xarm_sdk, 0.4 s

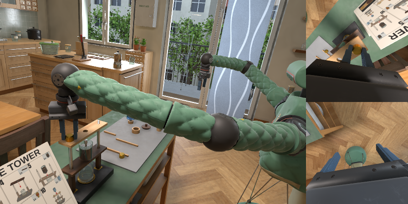R 658 -186 261, 0 0 -100, 0 -100 0, 110. L 784 892 274, 0 0 -100, 69 73 0, 27. Base. Camera 245 1307 660, 45 -82 -35, -86 -51 10
right.set_servo_cartesian([658.0, -185.7, 260.7, 179.9, 0.2, 0.0])
right.set_gripper_position(850)
left.set_servo_cartesian([784.1, 892.4, 274.3, -179.9, -0.1, 136.8])
left.set_gripper_position(212)
base.move(0.0, 0.0, 0.0)

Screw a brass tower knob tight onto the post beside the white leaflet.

right.set_servo_cartesian([657.7, -185.7, 260.9, 179.9, 0.2, 0.0])
left.set_servo_cartesian([784.2, 892.2, 273.9, -179.9, -0.1, 84.5])
left.set_gripper_position(122)
base.move(-0.1, 0.0, 0.0)
